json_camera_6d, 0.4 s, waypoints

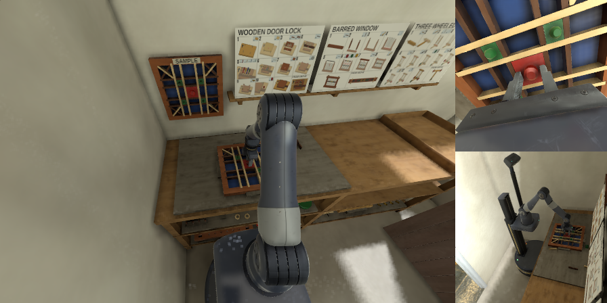R 126 59 890, 1 67 74, 15 73 -67, 36. Base. Head -8 48. Camera 769, 0 -67 -74
{"arm": {"position": [0.126, 0.059, 0.890], "rotation": [0.988, -0.119, 0.097, 0.153, 0.730, -0.666], "gripper": 0.036}, "base": [0.000, 0.000, 0.000], "head": [-0.148, 0.836]}

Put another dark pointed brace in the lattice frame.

{"arm": {"position": [0.126, 0.040, 0.869], "rotation": [0.988, -0.118, 0.098, 0.154, 0.730, -0.666], "gripper": 0.036}, "base": [0.000, 0.000, 0.000], "head": [-0.148, 0.836]}
